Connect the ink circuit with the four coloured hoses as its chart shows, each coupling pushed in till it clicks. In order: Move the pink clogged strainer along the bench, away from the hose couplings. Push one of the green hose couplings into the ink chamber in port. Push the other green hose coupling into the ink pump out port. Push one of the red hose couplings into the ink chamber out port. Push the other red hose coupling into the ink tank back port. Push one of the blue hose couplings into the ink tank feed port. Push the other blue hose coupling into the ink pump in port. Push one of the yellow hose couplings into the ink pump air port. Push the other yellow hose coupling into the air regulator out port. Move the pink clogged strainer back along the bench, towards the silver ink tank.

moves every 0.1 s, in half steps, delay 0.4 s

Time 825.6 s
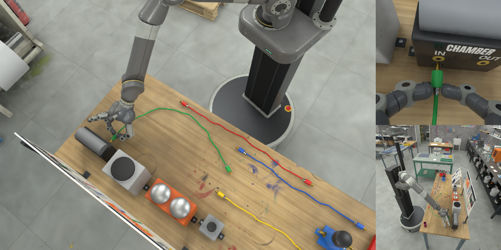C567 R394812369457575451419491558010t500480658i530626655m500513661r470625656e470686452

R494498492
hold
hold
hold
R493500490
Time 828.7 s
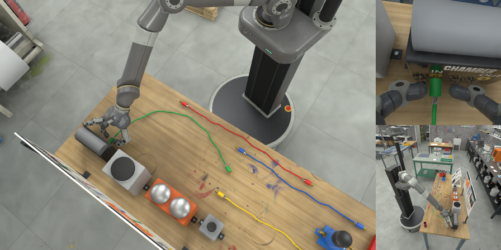C567 R389811364455575450420491559030t500472658i530627655m500525660r470623658e470689446

R500500500i500503497
Ri500504497r500501499
R499500504
hold
Rt500505500m500496500r500502498
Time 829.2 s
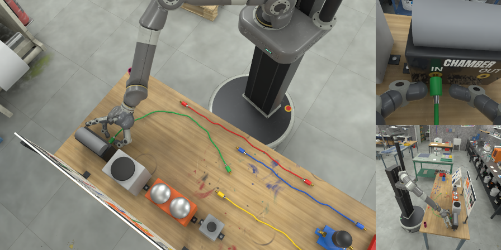C567 R390813364447564445423491563030t500472658i530622660m500525660r470624658e468695455

Rm500495500
Rt500505500m500495500
R501500499t500499500m500495500r500502498
Rm500495500
Rm500495500
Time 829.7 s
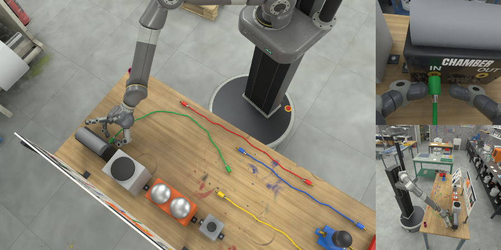C567 R389813364447564445423491563026t500474658i530625657m500523660r470623658e468696456

Rm500495500
Rm500495500
Rm500495500
Rt500505498m500495497r500502498
Rt500513494i500496503m500485490r500499501
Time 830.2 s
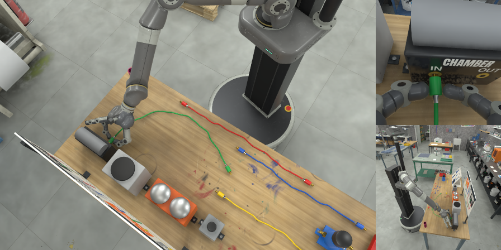C567 R390813364447564445423491563018t500475658i530625657m500516660r470622659e468696455

Rt500519490i500493506m500476482r500496504
Rt500520489i500493506m500473480r500492506
Rt500520489i500492506m500472480r500491507
Ri500492506m500471480r500492506
Ri500492506r500492505
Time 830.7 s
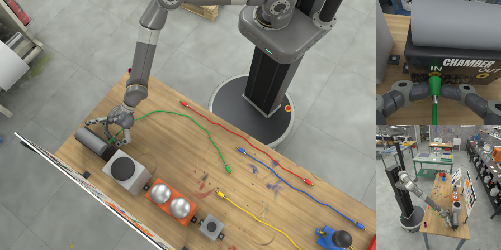C567 R390813364447564445423491563012t500477658i530622659m500512659r470621661e468696455

Ri500492505r500495503
Ri500507494r500509493
Ri500516486r500516488
R500500500500498500500r500515488
Rr500510491
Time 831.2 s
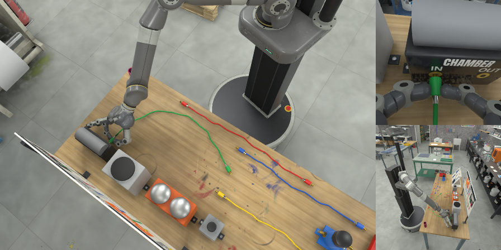C567 R390813364447564445423491564011t500478658i530614666m500512660r470608670e468696455

Ri500501499
Ri500498502
hold
hold
hold
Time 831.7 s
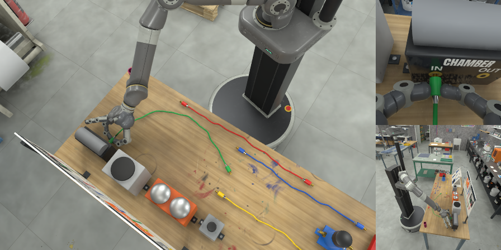C567 R390813364447564445423491563011t500478658i530628653m500512660r470624657e468696456

hold
R499498499501496499500
R499498499504492496500
R499498499505490494500
R499498499506490497500
hold
R500500497501498499500
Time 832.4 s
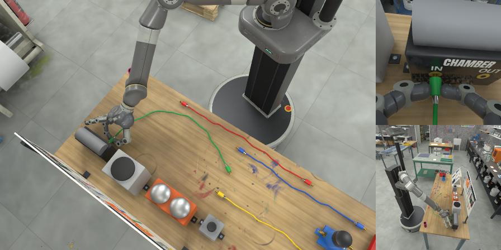C567 R390813364449565444422491562011t500478658i530626656m500512660r470626655e468696456

hold
hold
R498500490
R495500485
R492500482
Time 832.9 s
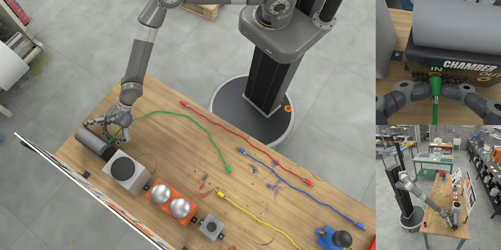C567 R389812364453568444418491557011t500478658i530626655m500512660r470626655e468696457

R489500476
R486498474i500498502
R486498474i500496504
R486498474i500494506
Ri500494506
Ri500490509
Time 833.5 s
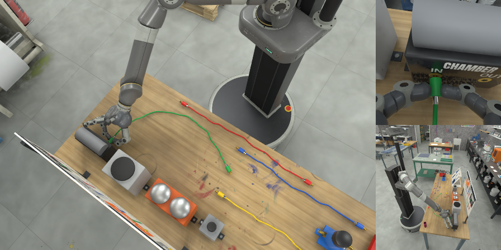C567 R389813364454568444418492557011t500478657i530627654m500512659r470626655e468697456

R489498479i500487511
R491498481t500515492i500494506m500477486
R497498489t500505498i500498502m500491496
R501498496t500499500i500500501m500500501
R503498497t500498500i500501500m500502500
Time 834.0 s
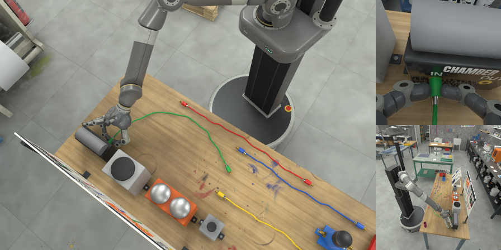C567 R388813363453568444419492558011t500478657i530629653m500512659r470626655e468697455

R504496496t500497500m500503500
R513484501t500496500m500503500
R527472503501496501500t500493500i500497503m500512500r500499501
R551468501501492501500t500497500i500495505m500512500
R573470494500490500500t500500501i500495505m500507500
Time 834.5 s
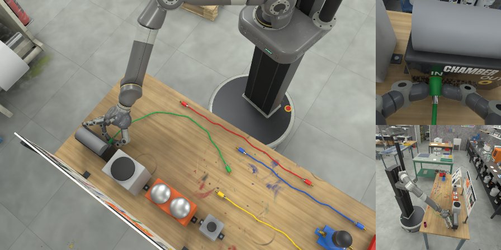C567 R389812363453568444419492558015t500476658i530630652m500514660r470626655e468697456

R587474488497488500500t500502500r500499501
R597480480497486500500
R600488477499484499500t500501500
R598492476499484499500e508474500
R598494476499484499500
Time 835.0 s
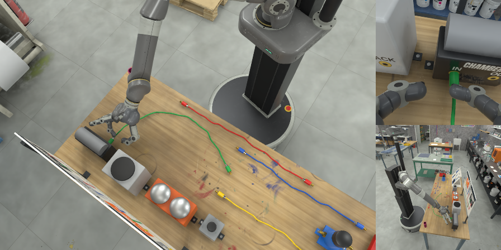C567 R402805362456568441416491553031t500471658i530626656m500526660r470625656e470687459

R599496474499484499500
R599498472499482499500
R599500472499482499500
R598502476500480497500
R598504476500480497500
